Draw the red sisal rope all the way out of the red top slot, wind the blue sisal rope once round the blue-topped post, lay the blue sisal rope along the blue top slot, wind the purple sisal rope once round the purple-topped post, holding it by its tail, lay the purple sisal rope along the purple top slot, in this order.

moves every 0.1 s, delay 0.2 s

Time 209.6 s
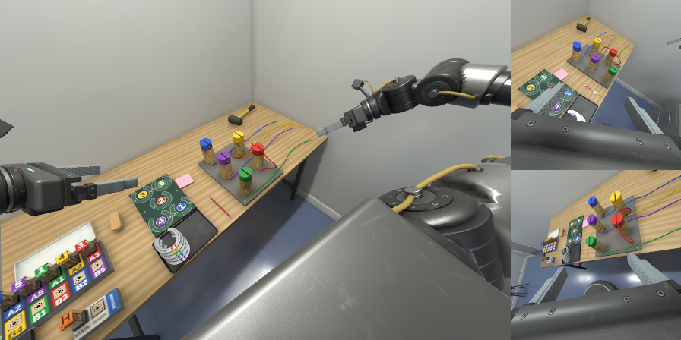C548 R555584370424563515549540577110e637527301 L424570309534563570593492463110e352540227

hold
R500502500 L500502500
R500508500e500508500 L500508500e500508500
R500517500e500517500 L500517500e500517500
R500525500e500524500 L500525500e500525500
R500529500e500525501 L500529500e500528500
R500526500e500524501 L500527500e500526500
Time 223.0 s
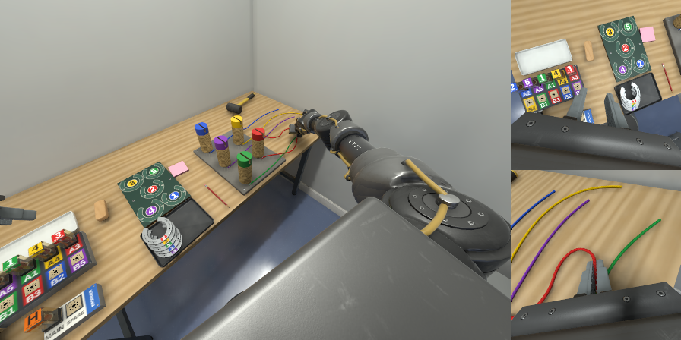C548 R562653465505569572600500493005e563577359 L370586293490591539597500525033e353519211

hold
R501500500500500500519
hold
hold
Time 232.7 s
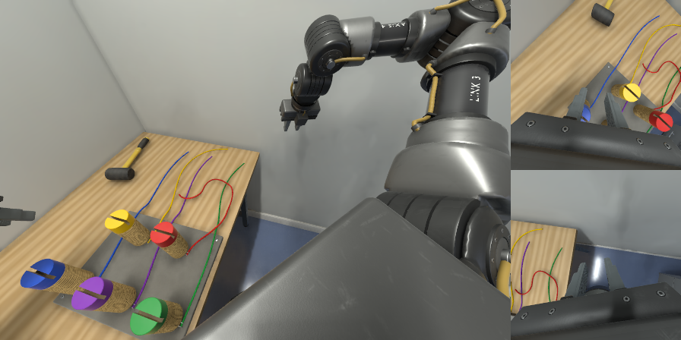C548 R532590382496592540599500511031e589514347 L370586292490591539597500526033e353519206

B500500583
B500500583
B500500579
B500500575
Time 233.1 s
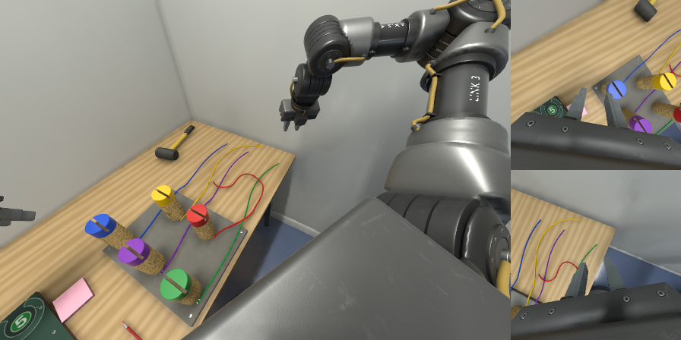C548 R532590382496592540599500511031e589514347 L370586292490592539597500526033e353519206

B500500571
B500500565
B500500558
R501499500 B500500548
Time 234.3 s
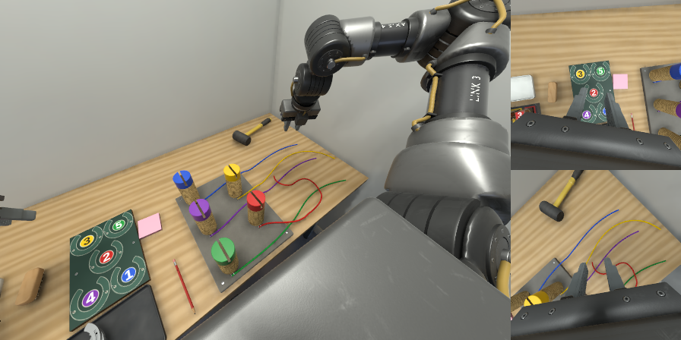C548 R533590382497592540600499510031e593514345 L370586293490591539597500525033e353519211

hold
R501506507500504500500
R503514516501508500500
R505523527501514500500
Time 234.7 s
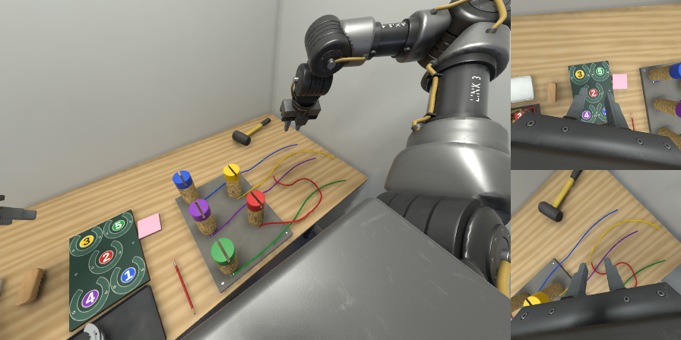C548 R533590382497592540600500509031e593514345 L370586293490591539597500525033e353519211

R506528534501517499500
R507531538501519499500
R506532538502520500500
R507532539502520500500
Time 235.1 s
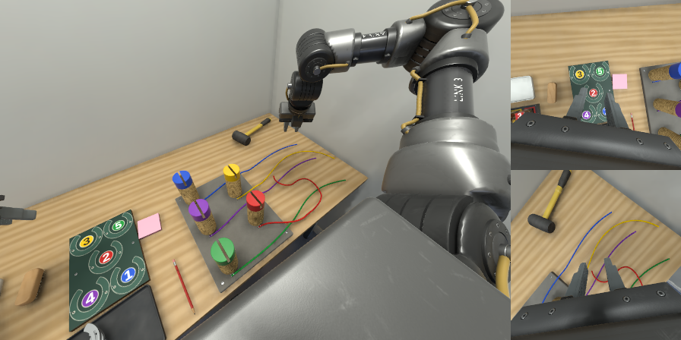C548 R535600394507591540599499487031e585519350 L370586293490591539597500525033e353519211

R507532539502520500500
R507533539502520500500e466518515
R507533538502520500500e465521514
R507534538502520500500e466531514
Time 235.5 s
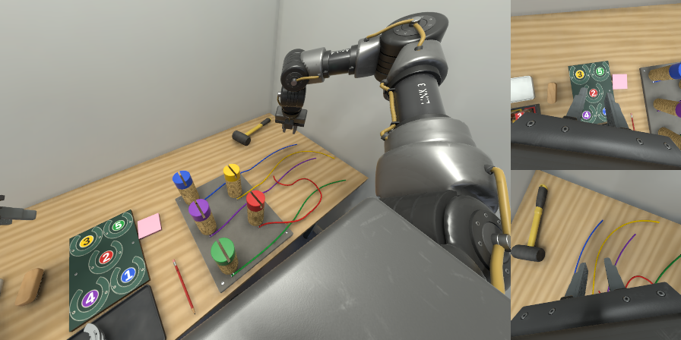C548 R538612408516591539593499463031e574526357 L370586293490591539597500525033e353519211

R509536537502520499500e464537513
R511539533502519499500e468543510
R513540527502516500500e472544508
R512535518501512500500e479536504
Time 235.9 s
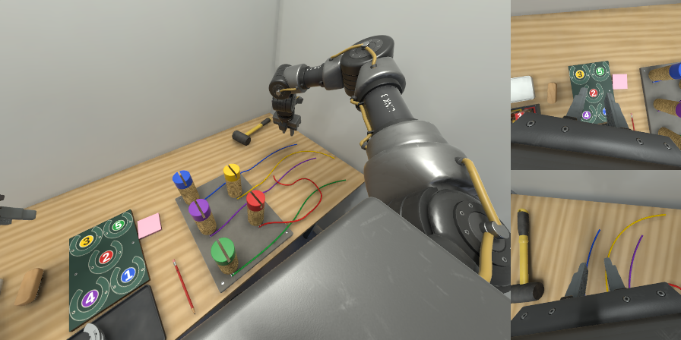C548 R541625423528590535580499439031e560539362 L370586293490591539597500525033e353519211

R510526511501507500500e487523502
R505514505501504500500
hold
R500500500
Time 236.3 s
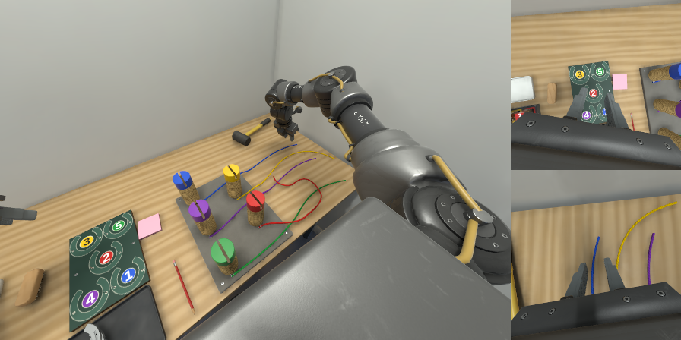C548 R546638429533589531570499428031e553551363 L370586293490591539597500525033e353519210

hold
hold
hold
R503509504500500500497
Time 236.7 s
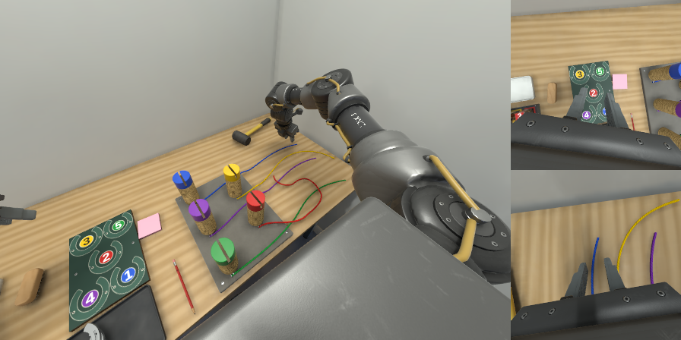C548 R546639430533589531569500428031e553550363 L370586293490591539597500525033e353519211

R506518507500499500493e497519500
R510528510
R512531512
R510527510
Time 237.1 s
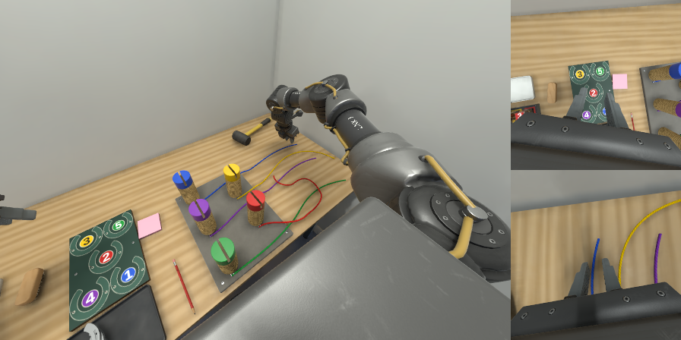C548 R549647433533589531570499428024e552557363 L370586293490591539597500525033e353519211

R506519507
R503511504
R502507502
R502503501
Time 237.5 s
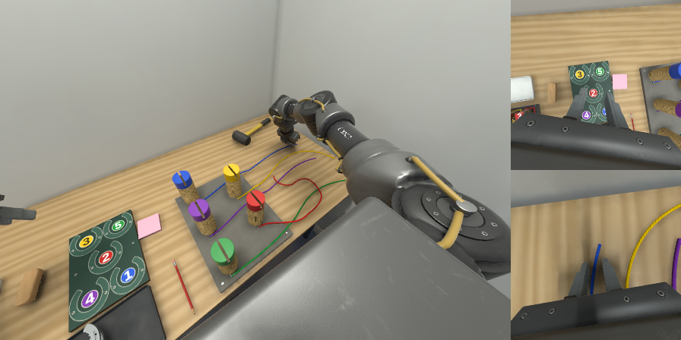C548 R551654435533589531570500428024e547565362 L370586293490591539597500525033e353519211

hold
hold
R500500500500500500476
hold
hold
